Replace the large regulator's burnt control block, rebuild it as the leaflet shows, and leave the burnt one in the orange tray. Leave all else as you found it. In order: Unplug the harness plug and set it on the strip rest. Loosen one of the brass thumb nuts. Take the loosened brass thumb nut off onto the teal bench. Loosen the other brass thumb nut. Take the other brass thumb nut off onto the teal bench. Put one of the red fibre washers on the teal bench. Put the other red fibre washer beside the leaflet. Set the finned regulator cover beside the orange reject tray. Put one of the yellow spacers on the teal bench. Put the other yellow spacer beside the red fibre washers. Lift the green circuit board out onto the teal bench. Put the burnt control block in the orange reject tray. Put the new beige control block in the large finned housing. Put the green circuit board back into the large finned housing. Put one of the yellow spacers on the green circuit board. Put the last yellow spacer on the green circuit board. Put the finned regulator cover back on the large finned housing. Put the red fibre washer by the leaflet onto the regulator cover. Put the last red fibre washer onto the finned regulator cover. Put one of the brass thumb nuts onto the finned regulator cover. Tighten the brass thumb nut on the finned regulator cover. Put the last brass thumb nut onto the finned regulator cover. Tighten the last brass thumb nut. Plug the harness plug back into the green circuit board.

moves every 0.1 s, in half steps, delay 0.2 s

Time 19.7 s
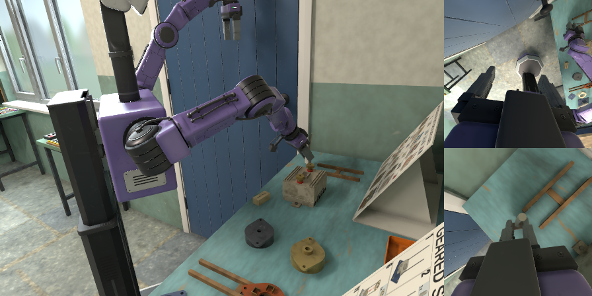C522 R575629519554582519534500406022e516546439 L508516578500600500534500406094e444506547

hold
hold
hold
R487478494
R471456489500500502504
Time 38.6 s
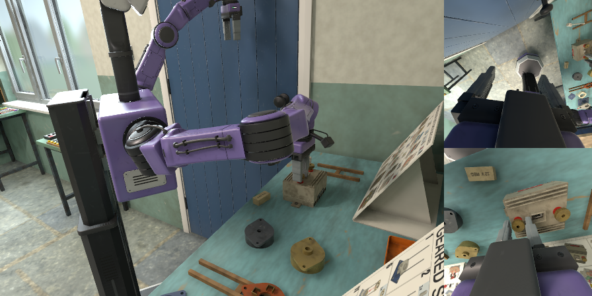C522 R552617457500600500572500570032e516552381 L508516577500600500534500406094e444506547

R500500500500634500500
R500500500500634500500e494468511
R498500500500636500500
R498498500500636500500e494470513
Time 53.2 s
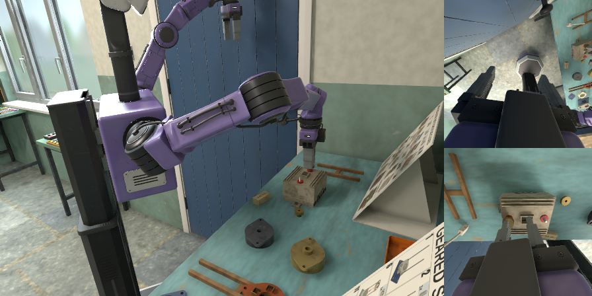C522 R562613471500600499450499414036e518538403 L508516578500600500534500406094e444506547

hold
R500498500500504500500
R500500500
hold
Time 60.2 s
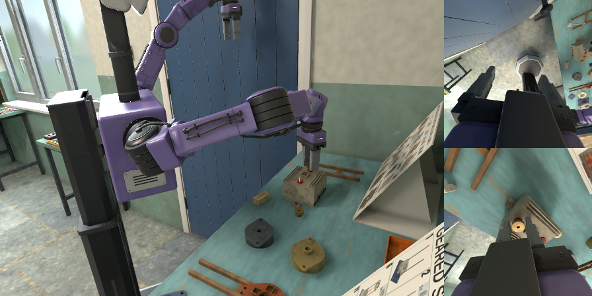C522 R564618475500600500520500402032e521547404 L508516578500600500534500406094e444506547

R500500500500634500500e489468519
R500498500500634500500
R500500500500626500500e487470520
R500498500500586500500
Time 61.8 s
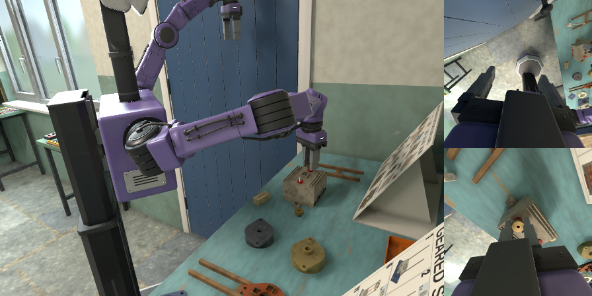C522 R564618475500600500553500415025e522548404 L508516578500600500534500406094e444506547

R500500500500364500500e507538493
R500500500500366500500
R500500500500366500500e505536495
R500500500500366500500
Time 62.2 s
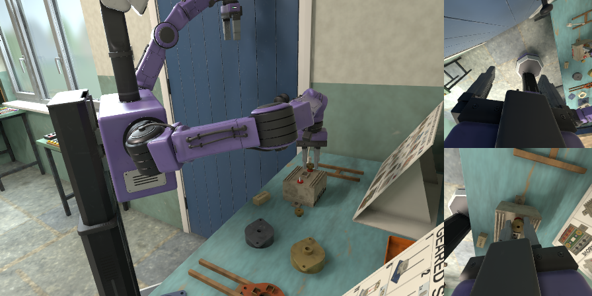C522 R564618475500600500599500489025e523554402 L508516578500600500534500406094e444506547

R500500500500364500500e504532499
R500500500500364500500
R500500500500364500500e502530500
R500500500498366500500
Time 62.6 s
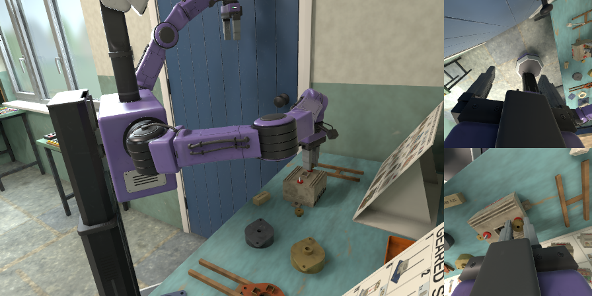C522 R564618475500600500571500571025e524560401 L508516578500600500534500406094e444506547

R500500500498366500500e502532502
R500500500500366500500
R500500500500364500500e499532504
R500500500500364500500
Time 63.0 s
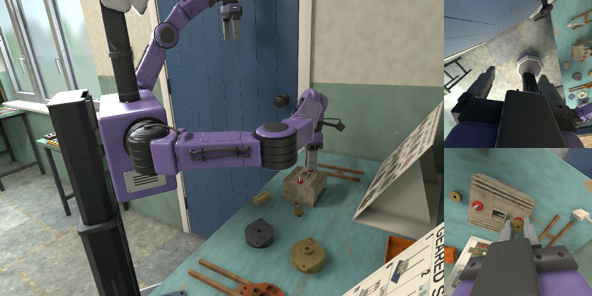C522 R564618475500600500489500599025e524566401 L508516578500600500534500406094e444506547

R500500500500374500500e499530504
R500500500500416500500
R500500500500460500500
hold
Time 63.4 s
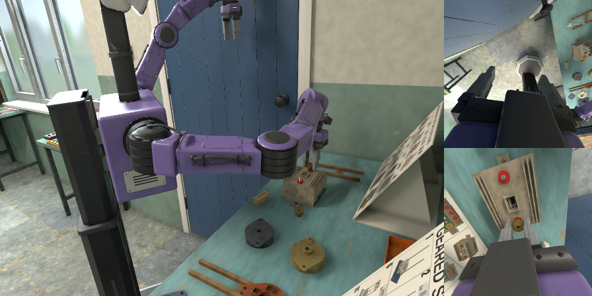C522 R564618475500600500418500557025e524571402 L508516578500600500534500406094e444506547

hold
hold
R500500500500550500514
R500500500500600500507e501480496
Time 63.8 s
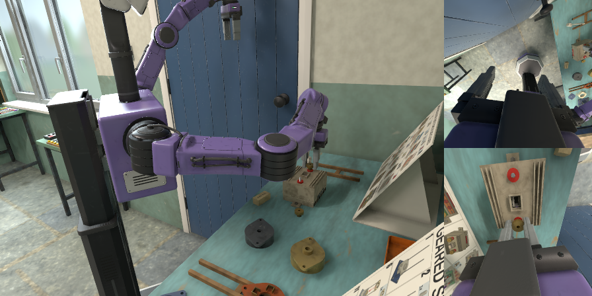C522 R564618475500600500413500549025e524572402 L508516578500600500534500406094e444506547

R500498500500632500500
R500500500500636500500e500474498
R500498500500636500500
R500500500500634500500e500474498
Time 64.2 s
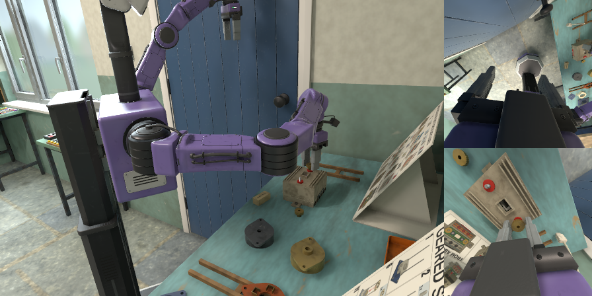C522 R564618475500600500459500591032e524569401 L508516578500600500534500406094e444506547

R500498500500634500500
R498500500500634500500e498474500
R500500500500636500500
R500500500500636500500e498472502
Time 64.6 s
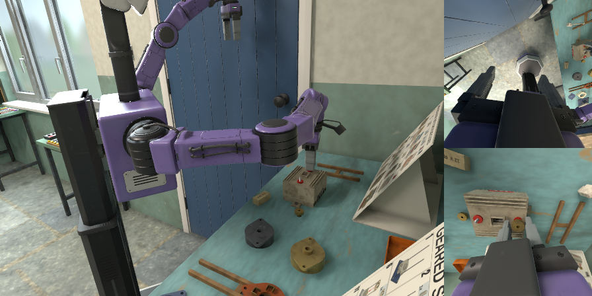C522 R564617475500600500546500589032e524563401 L508516578500600500534500406094e444506547

R500498500500634500500
R498498500500634500500e497470506
R500500500500634500500
R500500500500636500500e495472505
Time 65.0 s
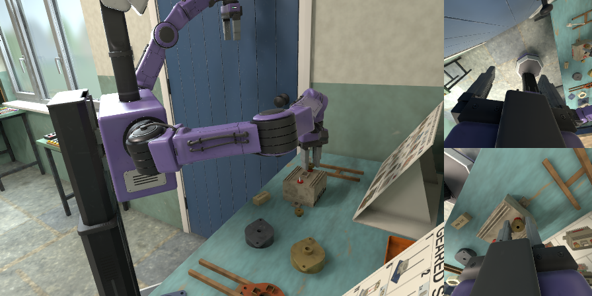C522 R564618475500600500598500520032e523558401 L508516578500600500535500406094e444506547

R500498500500636500500
R500498500500634500500e494470509
R500498500500634500500
R500500498502634500500e493468509
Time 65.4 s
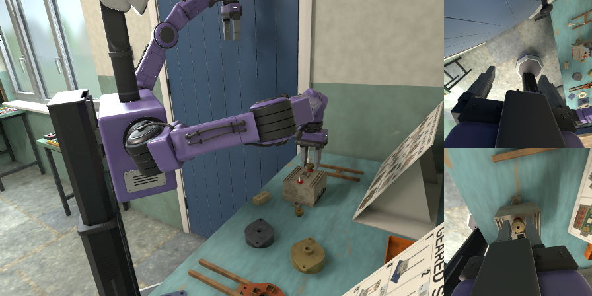C522 R564618475500600500576500436032e523551403 L508516578500600500534500406094e444506547

R500500500502636500500e491468509
R500500500500634500500
R500500500500634500500e489466517
R500498500500634500500
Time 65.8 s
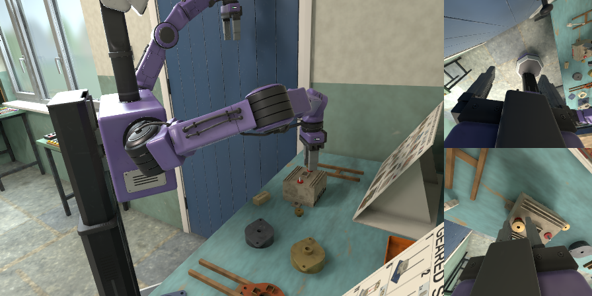C522 R564618475500600500498500400032e521545405 L508516578500600500534500406094e444506547

R498500500500636500500e487468516
R500498500500628500500
R500500500500586500500
R500498500500530500468
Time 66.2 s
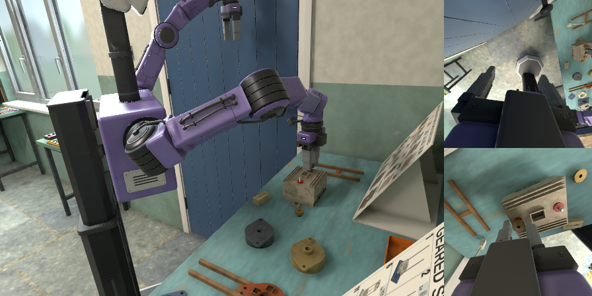C522 R564618475500600500421500439032e519538409 L508516578500600500534500406094e444506547

R498500500500458500500e506514487
R500500498500404500500
R500500500500372500500e514536476
R500500500500364500500
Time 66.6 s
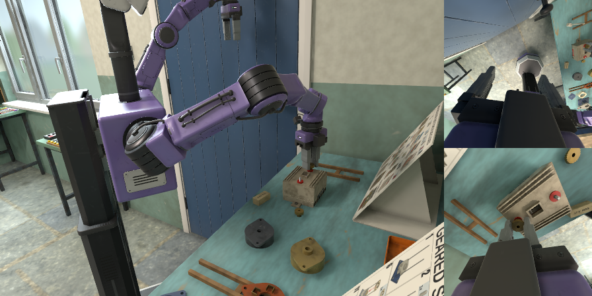C522 R564618475500600500416500446026e518536410 L508516578500600500534500406094e444506547

R502500500500364500500e512538478
R502500500500366500500
R502500500500366500500e511540483
R502500500500364500500
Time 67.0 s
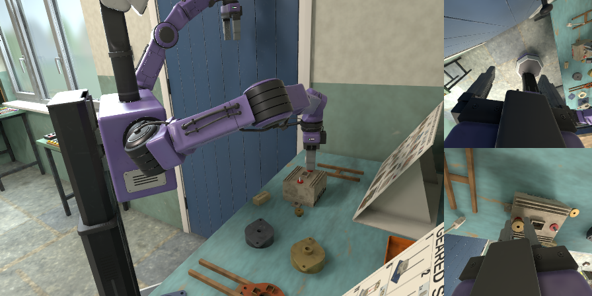C522 R564617475500600500489500401026e520543406 L508516577500600500534500406094e444506547

R502500500500364500500e508536487
R502500500500364500500
R502500500500366500500e507536493
R502500500500366500500
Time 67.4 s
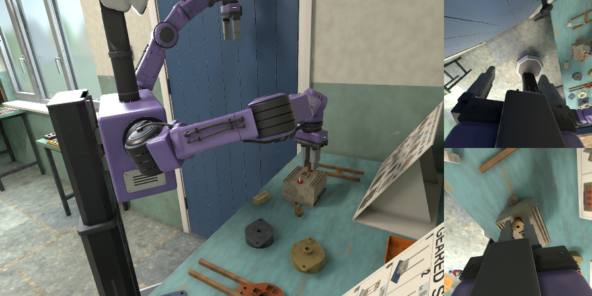C522 R564617475500600500571500429026e522549403 L508516577500600500534500406094e444506547

R500500500500366500500e505536493
R500500500500364500500
R500500500500364500500e506532501
R500500500500364500500
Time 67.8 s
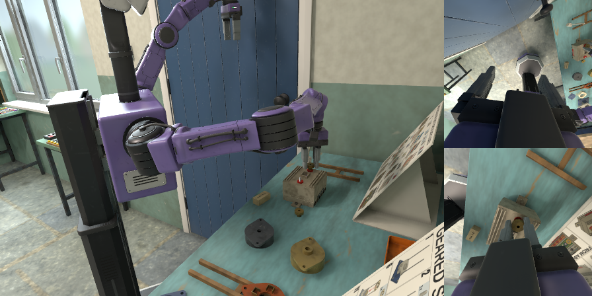C522 R564617475500600500599500511026e523556401 L508516578500600500534500406094e444506547

R500500500500366500500e504532501
R500500500498366500500
R500500500498366500500e502534502
R500500500498364500500
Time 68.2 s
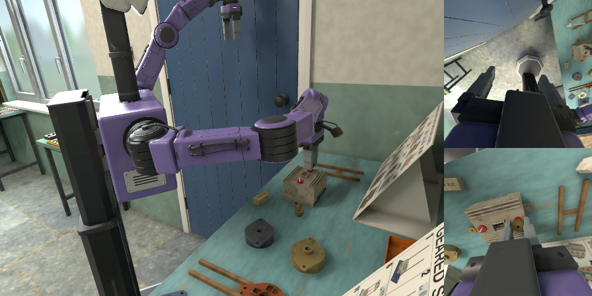C522 R564617475500600500554500584026e524561401 L508516578500600500534500406094e444506547

R500500500500364500500e502532502
R500500500500364500500
R500500500500366500500e499532504
R500500500500374500500
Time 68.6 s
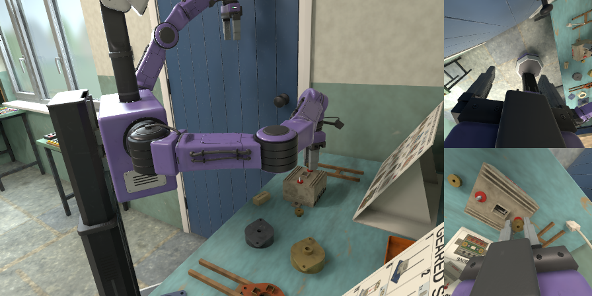C522 R564617475500600500467500594026e524567401 L508516578500600500535500406094e444506547

R500500500500414500500
hold
hold
hold
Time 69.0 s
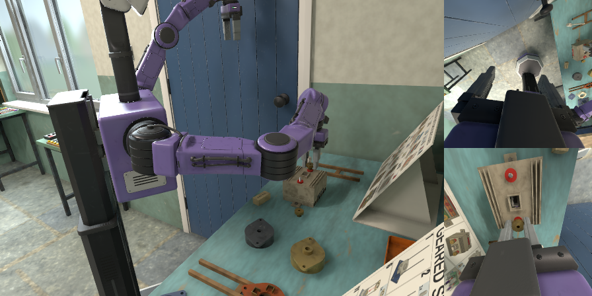C522 R564617475500600500414500551026e524572402 L508516578500600500534500406094e444506547

R500500500500550500515e500494500
R500500500500598500506
R500500500500630500500e501474496
R500500500500634500500
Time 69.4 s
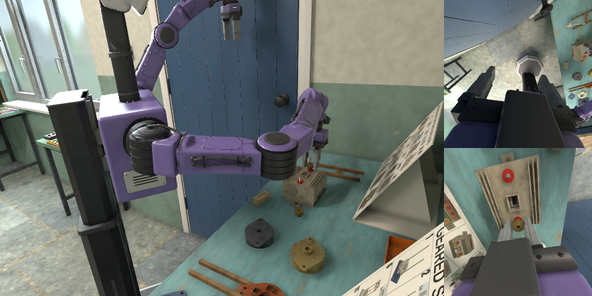C522 R564617475500600500424500565040e524572402 L508516578500600500534500406094e444506547

R498500500500636500500e500472498
R500498500500636500500
R500498500500634500500e500472502
R500498500500634500500
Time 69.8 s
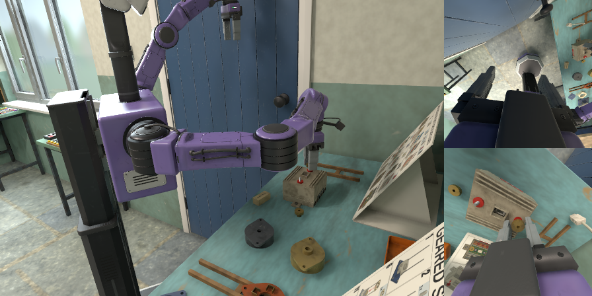C522 R564617475500600500503500600032e524566401 L508516578500600500534500406094e444506547

R498500500500634500500e498476500
R500500500500636500500
R500500500500636500500
R500498500500636500500e497470506
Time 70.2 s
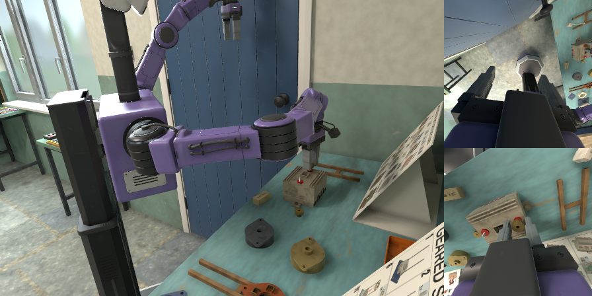C522 R564617475500600500580500560032e524561401 L508516578500600500534500406094e444506547

R500498500500634500500
R500500500500634500500
R500498498500634500500e495468507
R500498500502634500500
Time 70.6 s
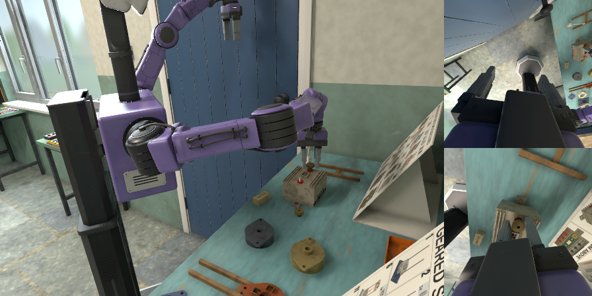C522 R564617475500600500597500475032e523555402 L508516578500600500534500406094e444506547

R498500500502634500500e495472507
R500500500500636500500
R500500500500636500500e492468513
R500498500500634500500
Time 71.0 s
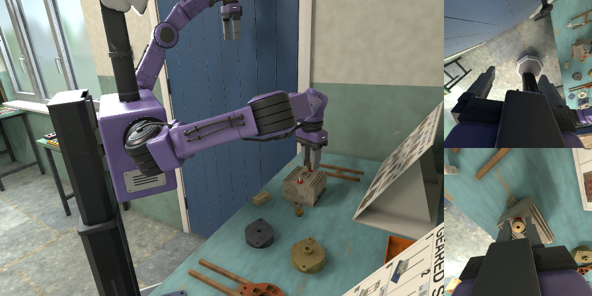C522 R564617475500600500542500409032e522548404 L508516578500600500534500406094e444506547

R500500500500634500500e488468512
R500498500500634500500
R500500500500636500500e487468518
R500498500500626500500
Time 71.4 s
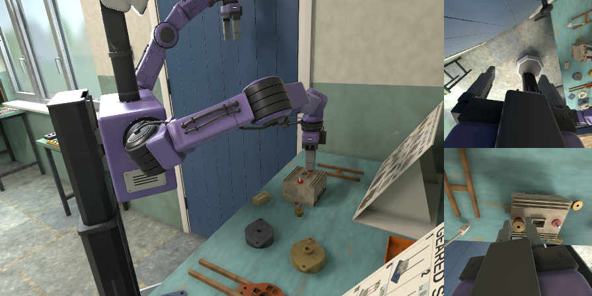C522 R564617475500600500455500411032e520542407 L508516578500600500534500406094e444506547

R498500500500586500500
R500498500500530500468
R500500500500458500500e506514487
R500500498500404500500
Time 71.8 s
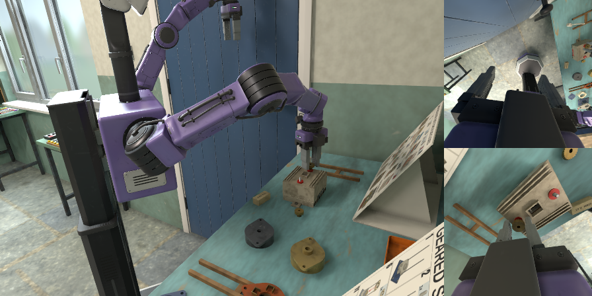C522 R564617475500600500408500461032e518536410 L508516578500600500534500406094e444506547

R500500498500374500500e514536474
R500500500500366500500
R502500500500364500500e512540478
R502500500500364500500
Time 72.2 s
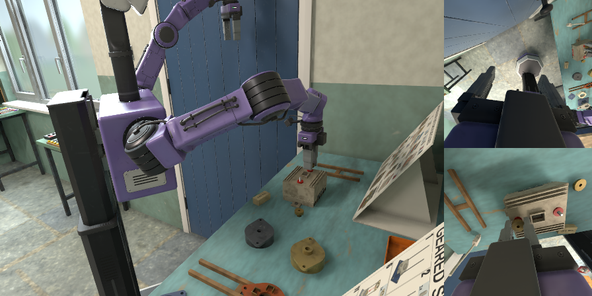C522 R564617475500600499447500415026e519539408 L508516578500600500534500406094e444506547

R502500500500364500500e511540483
R502500500500366500500
R502500500500366500500e508536487
R502500500500366500500
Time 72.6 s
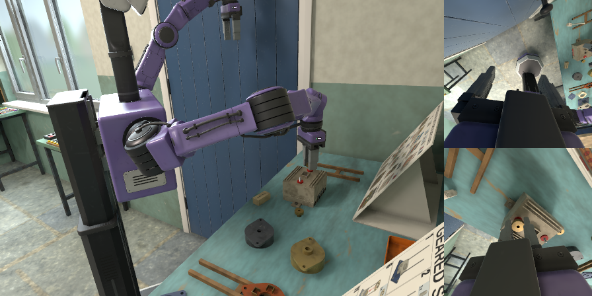C522 R564617475500600500533500406026e521546404 L508516577500600500534500406094e444506547

R502500500500364500500e507534493
R502500500500364500500
R500500500500364500500e507534497
R500500500500366500500
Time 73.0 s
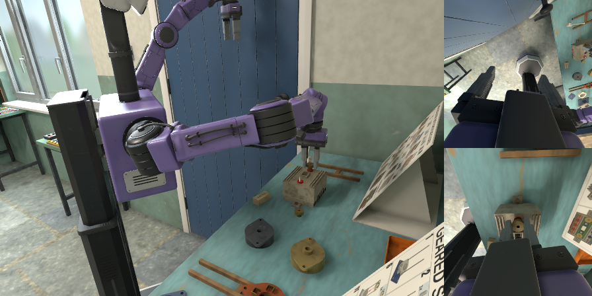C522 R564617475500600500594500467026e523553402 L508516577500600500534500406094e444506547

R500500502500366500500e505534497
R500500502500364500500
R500500502500364500500e502534500
R500500500500364500500
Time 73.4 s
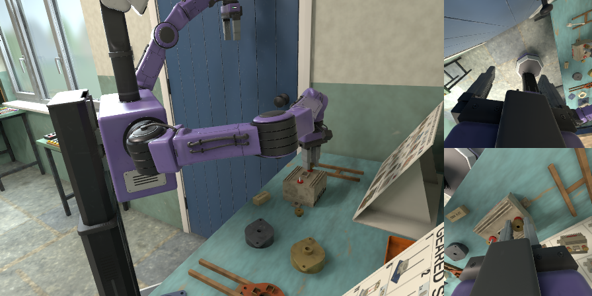C522 R564617475500600500585500553026e524558401 L508516578500600500534500406094e444506547

R500500500500366500500e502534500
R500500500500366500500
R500500500500366500500e499532506
R500500500500364500500
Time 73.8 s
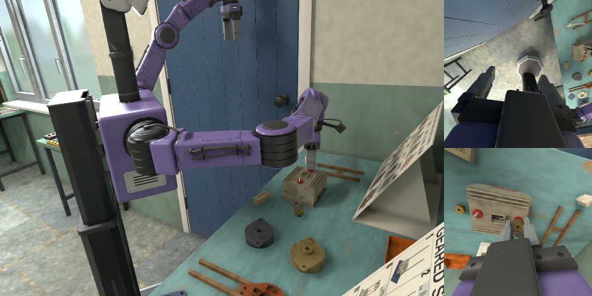C522 R564617475500600500512500599026e524564401 L508516578500600500534500406094e444506547

R500500500500364500500e499532504
R500500500500372500500
R500500500500414500500
hold
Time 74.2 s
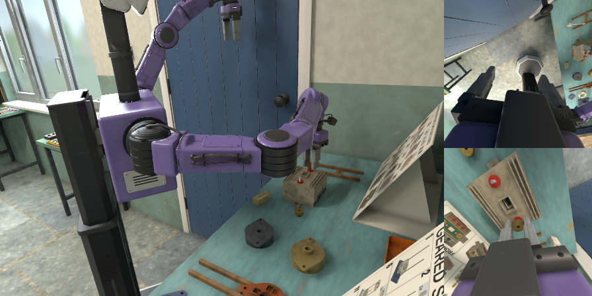C522 R564617475500600500430500571026e524570401 L508516578500600500534500406094e444506547

hold
hold
R500500498500550500514e500494498
R500500498500600500507
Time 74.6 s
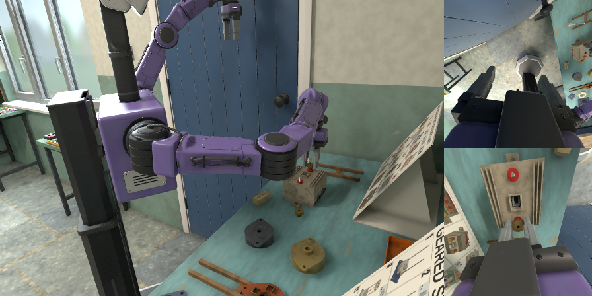C522 R564617475500600500413500550026e524572402 L508516578500600500534500406094e444506547

R500500498500630500500e501474496
R498498500500634500500
R498498502500634500500e500472500
R500498502500634500500
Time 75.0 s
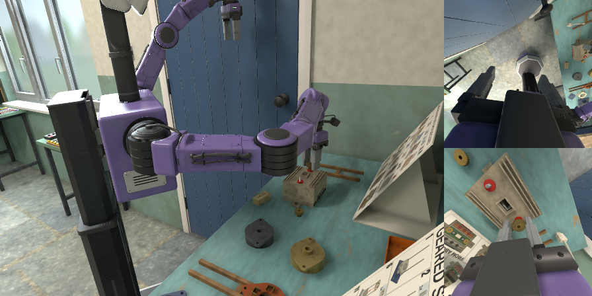C522 R564617475500600500459500591033e524569401 L508516577500600500534500406094e444506547

R500500500500636500500e500474502
R500500500500636500500
R500500500500636500500e498472502
R500498500500634500500
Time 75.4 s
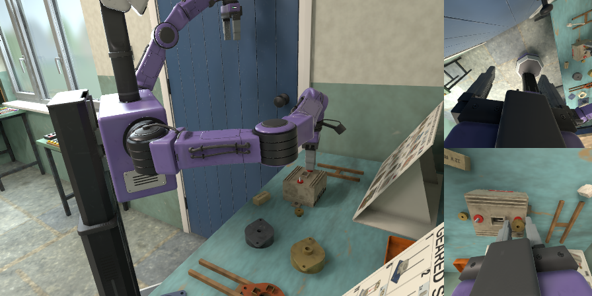C522 R564617475500600500546500589033e524563401 L508516578500600500534500406094e444506547

R500500500500634500500e497472504
R500500500500634500500
R498500500500634500500e497472506
R500498500500636500500
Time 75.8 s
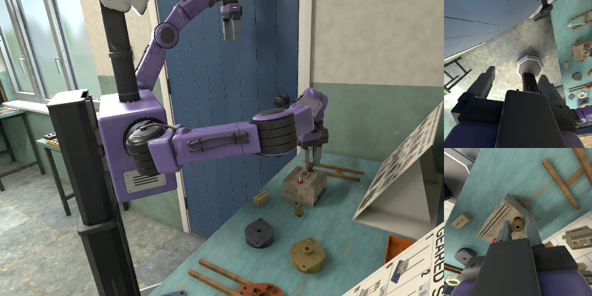C522 R564617475501600500598500520033e523557401 L508516578500600500534500406094e444506547

R500498500502636500500e495472505
R500498500502634500500
R498500500500634500500e493468509
R500500500500634500500
